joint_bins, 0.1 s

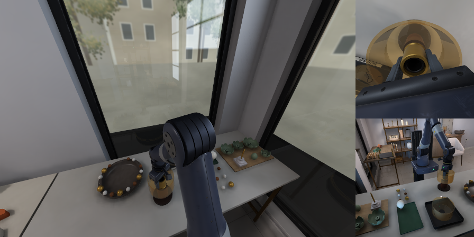R joints -12 31 102 0 47 -25, 439 80 133, 0 0 -100, -59 80 0, 51. Torso joints 524. Base. Camera 27 124 775, 82 -28 -50, -33 -95 0

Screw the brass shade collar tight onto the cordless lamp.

128 128 129 128 127 174 104 128 128 128 128
